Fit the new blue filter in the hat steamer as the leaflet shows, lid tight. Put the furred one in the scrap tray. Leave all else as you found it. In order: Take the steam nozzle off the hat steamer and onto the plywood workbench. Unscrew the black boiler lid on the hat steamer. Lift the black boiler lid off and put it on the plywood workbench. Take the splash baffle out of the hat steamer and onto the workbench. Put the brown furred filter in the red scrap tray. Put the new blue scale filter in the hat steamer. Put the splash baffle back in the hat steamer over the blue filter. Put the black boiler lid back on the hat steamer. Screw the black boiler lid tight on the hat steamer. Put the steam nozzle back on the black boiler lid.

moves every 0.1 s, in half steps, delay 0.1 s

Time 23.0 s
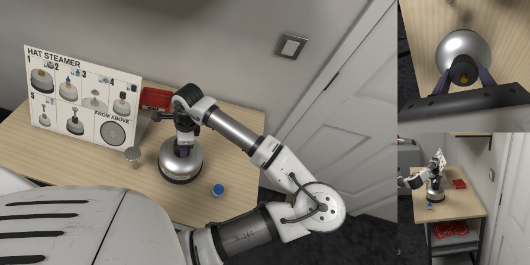C554 R504658346500600500488500599057e570602284

hold
R500500500500496500500
R500500500500478500500
R500500500500452500500e507528513
R500500500500422500500
R500500500500400500500
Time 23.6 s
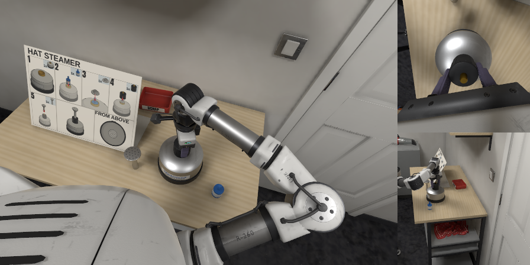C554 R504657346500600500474500597057e571604285

R500500498500390498500
R500500498500388498500
R500500498500390498500e501518508
R500502498500390498500
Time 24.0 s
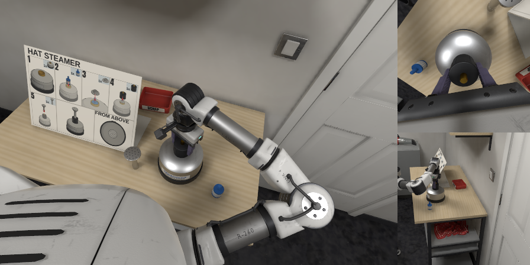C554 R504657347499600500417499555057e573613288

R500502498500388498500e498494500
R502502498500388498500
R502502498500388498500e498488496
R502502498500390498500e500500500
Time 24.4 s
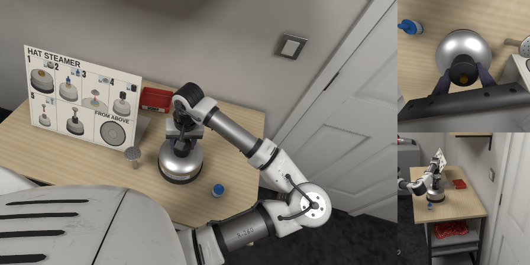C554 R504657347499600500402499482057e573614289

R502502498500390498500e499486494
R502502498500388498500e500500500
R502502498500388498500e500496498
R502502498500390498500e502502500
